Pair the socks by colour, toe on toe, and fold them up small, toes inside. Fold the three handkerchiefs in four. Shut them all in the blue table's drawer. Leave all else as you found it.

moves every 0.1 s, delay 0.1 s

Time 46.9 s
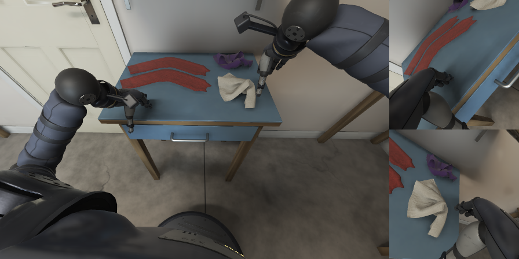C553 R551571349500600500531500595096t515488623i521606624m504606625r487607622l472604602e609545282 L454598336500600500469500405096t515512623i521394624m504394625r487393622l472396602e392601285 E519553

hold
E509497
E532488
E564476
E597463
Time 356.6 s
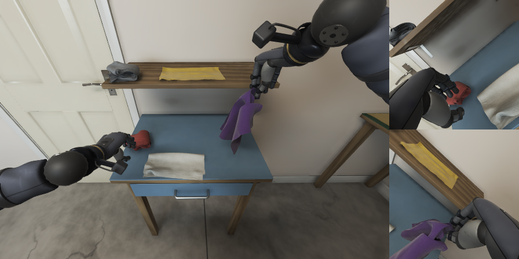C539 R544545350498598520485479597001t515537625i521553626m504554626r487547621l472548609e614545293 L442601344506591542488542410028t515475624i521432625m504431625r487431622l472429609e368568259 E500538

hold
hold
hold
hold
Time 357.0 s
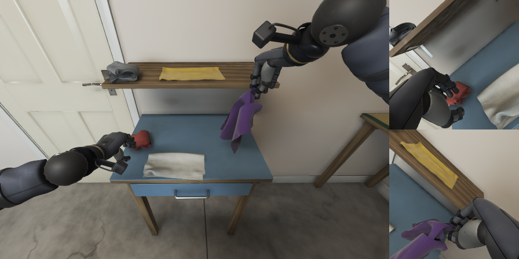C539 R544545350498598520485479597001t515537625i521553626m504554626r487547621l472548609e614545293 L442601344506591542488542410028t515475624i521432625m504431625r487431622l472429609e368568259 E500538

L511496504497501494500
L523491507494503487500
L528489509492504484500
L527490508492504484500
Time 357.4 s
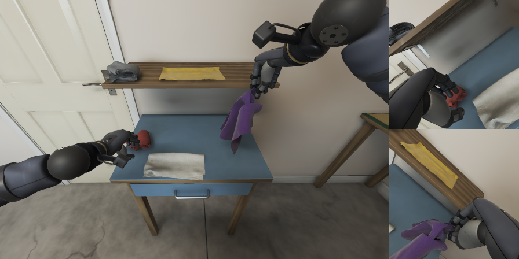C539 R544545350498598520485479597001t515537625i521553626m504554626r487547621l472548609e614545293 L449599346518591536490538408028t515475624i521432625m504431625r487431622l472429609e370569264 E500538

L527489508493504484500
L527490508493503484500
L527490508493503484500
L527491508493504484500
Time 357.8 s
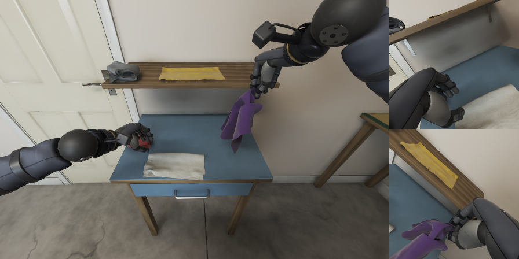C539 R544545350498598520485479597001t515537625i521553626m504554626r487547621l472548609e614545293 L462594349542587524494530405028t515475624i521432625m504431625r487431622l472429609e374571271 E500538

L527491508493504484500e510502516
L528491508493504484500
L529493508493502484500
L530496508494500484500
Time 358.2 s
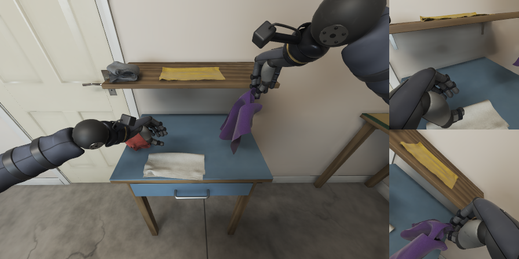C539 R544545350498598520485479597001t515537625i521553626m504554626r487547621l472548609e614545293 L475590353563577512494521402028t515475624i521432625m504431625r487431622l473429609e378574279 E500538

L531497508495500485500
L531497508494500485500
L532498507494500484500
L532497507495499484500
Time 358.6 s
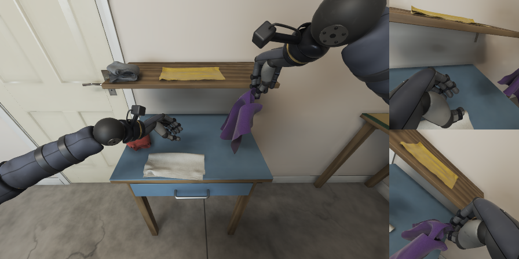C539 R544545350498598520485479597001t515537625i521553626m504554626r487547621l472548609e614545293 L489588356579561506498512401028t515475624i521432625m504431625r487431622l473429609e386581286 E500538

L531497508495499485500
L531498508494500485500e523517513
L532498508494500484500e524518512
L530498507495499486500
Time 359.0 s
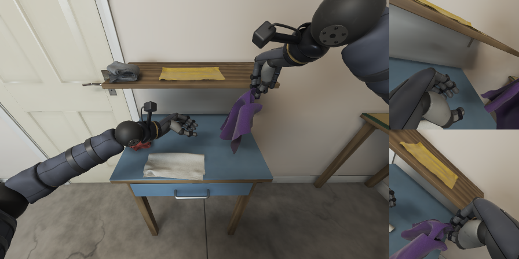C539 R544545350498598520485479597001t515537625i521553626m504554626r487547621l472548609e614545293 L504586359591541502500504400028t515475624i521432625m504431625r487431622l472429609e396589291 E500538

L518499504497499491500
L506499501
hold
hold
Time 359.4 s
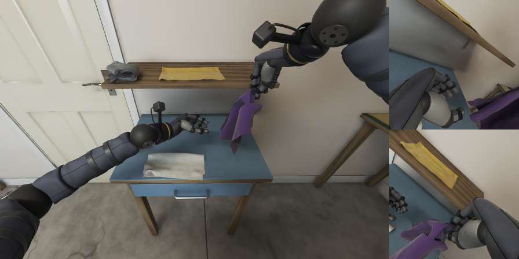C539 R544545350498598520485479597001t515537625i521553626m504554626r487547621l472548609e614545293 L511585361595531501501500400028t515475624i521432625m504431625r487431622l473429609e400593293 E500538

hold
hold
hold
hold
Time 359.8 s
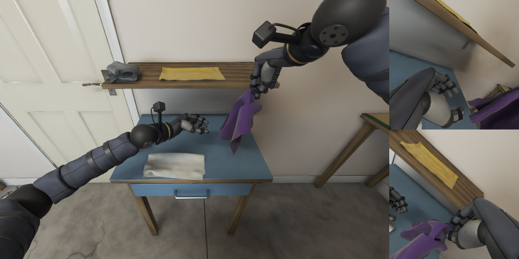C539 R544545350498598520485479597001t515537625i521553626m504554626r487547621l472548609e614545293 L510585361595531501501500400028t515475624i521432625m504431625r487431622l473429609e400593293 E500538

hold
hold
hold
hold
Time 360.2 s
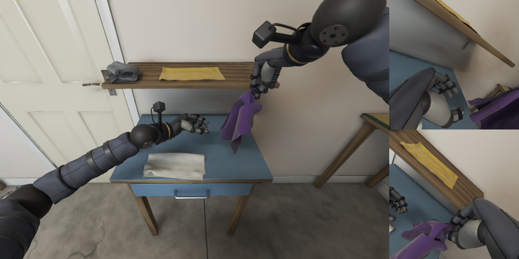C539 R544545350498598520485479597001t515537625i521553626m504554626r487547621l472548609e614545293 L510585361595531501501500400028t515475624i521432625m504431625r487431622l473429609e400593293 E500538

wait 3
L507500503500504500500
L513500507500507499500
L516500509500508499500
L516500508499507500500
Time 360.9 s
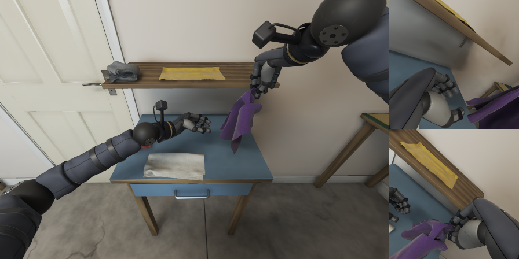C539 R544545350498598520485479597001t515537625i521553626m504554626r487547621l472548609e614545293 L514585362595530495494500400028t515475624i521432625m504431625r487431622l473429609e403588297 E500538

L515499508500507500500
L515500507500507499500
L514500504500506499500
L513500500500505499500
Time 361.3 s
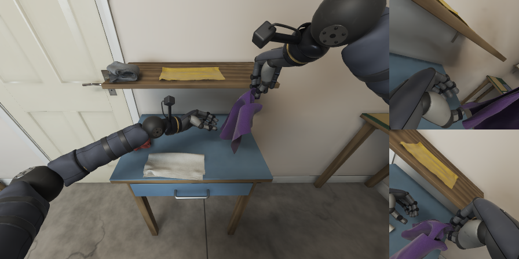C539 R544545350498598520485479597001t515537625i521553626m504554626r487547621l472548609e614545293 L522585365594529483483500402028t515475624i521432625m504431625r487431622l473429609e409585302 E500538

L512501498500504499500e510500505
L512502498500503499500
L512501499500503499500
L512501498500504500500
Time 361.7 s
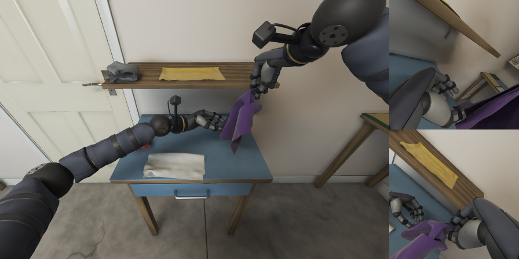C539 R544545350498598520485479597001t515537625i521553626m504554626r487547621l472548609e614545293 L527586365594528478477500403028t515475624i521432625m504431625r487431622l473429609e413586304 E500538

L508501499
hold
hold
hold
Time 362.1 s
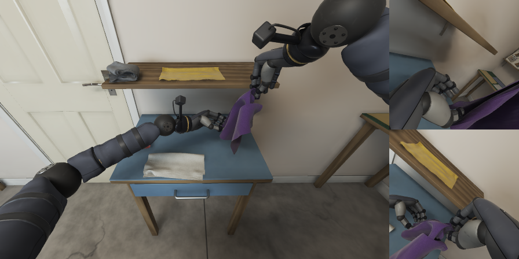C539 R544545350498598520485479597001t515537625i521553626m504554626r487547621l472548609e614545293 L529586364593528476475500403028t515475624i521432625m504431625r487431622l473429609e415586304 E500538

hold
hold
hold
hold
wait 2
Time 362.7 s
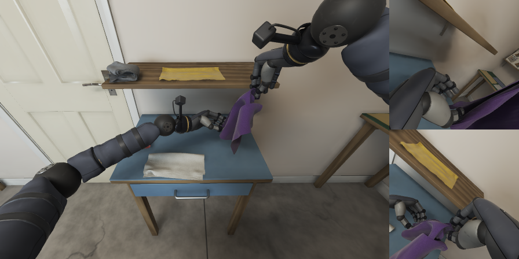C539 R544545350498598520485479597001t515537625i521553626m504554626r487547621l472548609e614545293 L529586364593528476475500403028t515475624i521432625m504431625r487431622l473429609e415586304 E500538

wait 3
Lt500495500i500504500m500505500r500505500l500505500
L500500499
Li500504500m500505500r500505500l500505500
Lt500496500i500504500m500505500r500505500l500504500
Li500504500m500505500r500505500l500504500
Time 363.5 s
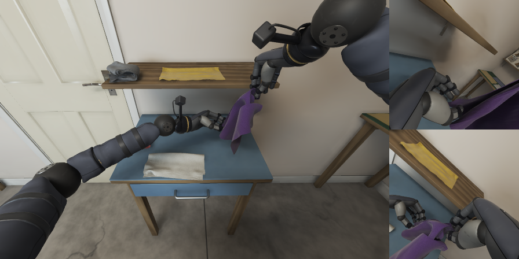C539 R544545350498598520485479597001t515537625i521553626m504554626r487547621l472548609e614545293 L529586364593528476475500403018t515470624i521436625m504438625r487437622l472435609e415586304 E500538

Lt500497500i500505500m500505500r500505500l500504500
Lt500497500i500505500m500505500r500505500l500504500
Lt500496500i500505500m500505500r500505500l500504500
Lt500496500i500505500m500505500r500505500l500504500
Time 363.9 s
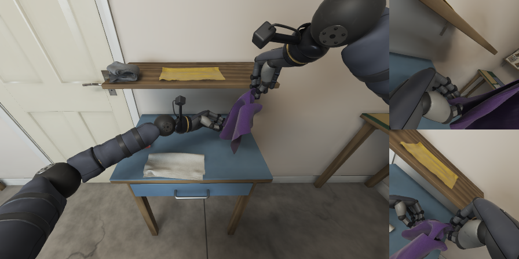C539 R544545350498598520485479597001t515537625i521553626m504554626r487547621l472548609e614545293 L529586364593528476475500403007t515466624i521442625m504444625r487444622l472440609e415586304 E500538

Lt500496500i500505500m500505500r500505500l500504500
Lt500496500i500505500m500505500r500506500l500504500
Lt500496500i500505500m500505500r500506500l500504500
Lt500496500i500506499m500505500l500505500
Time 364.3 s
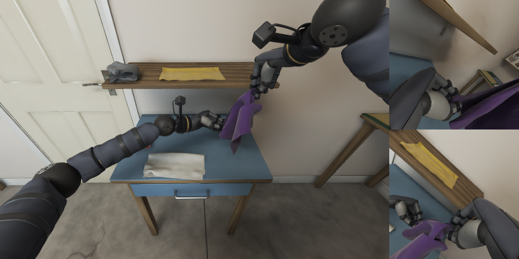C539 R544545350498598520485479597001t515537625i521553626m504554626r487547621l472548609e614545293 L529586364593528476475500403000t515462624i521447626m504450625r487450622l472445609e415586304 E500538

Lt500495500l501505500
Lt500493500l501504500
Lt500494499
Lt501490496i499507497m501504498
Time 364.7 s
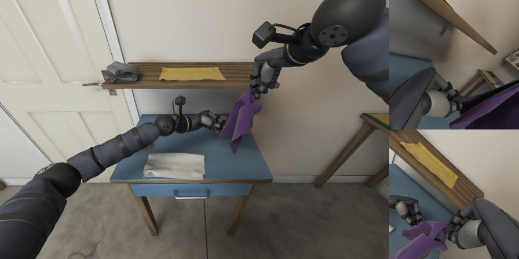C539 R544545350498598520485479597001t515537625i521553626m504554626r487547621l472548609e614545293 L529586364593528476475500403000t515461626i522449626m503451627r487453622l473450609e415586304 E500538

Lt501485494i498510496m501505497
Lt501484494m501505497
L500500499
L499500497i499510496
L499500497
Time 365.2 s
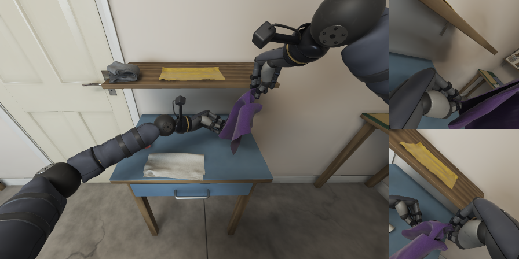C539 R544545350498598520485479597001t515537625i521553626m504554626r487547621l472548609e614545293 L529586364593528476475500403000t514462625i521449626m504452626r487453622l473451609e414586304 E500538

L499499497
L499499497
L499500497
L500500497
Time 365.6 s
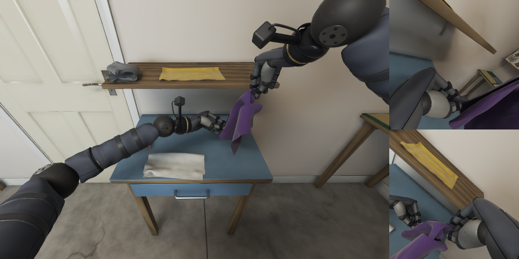C539 R544545350498598520485479597001t515537625i521553626m504554626r487547621l472548609e614545293 L529586362593528476475500403000t514462625i521449626m504452626r487453622l473451609e413586304 E500538

L500500497
L499500497
L499500498
hold
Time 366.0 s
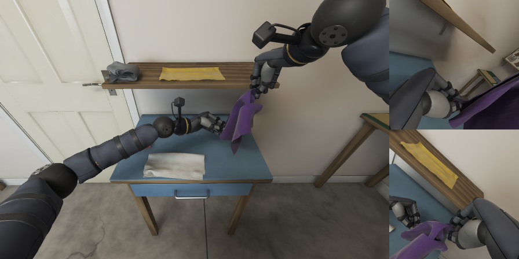C539 R544545350498598520485479597001t515537625i521553626m504554626r487547621l472548609e614545293 L528586361593528476475500403000t514462625i521449626m504452626r487453622l473451609e413586303 E500538

hold
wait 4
R505502499500500501500 L496494496502499505500
R511503499500500503500 L493488493505497510500
R514504498499501503500 L492484492506496513500
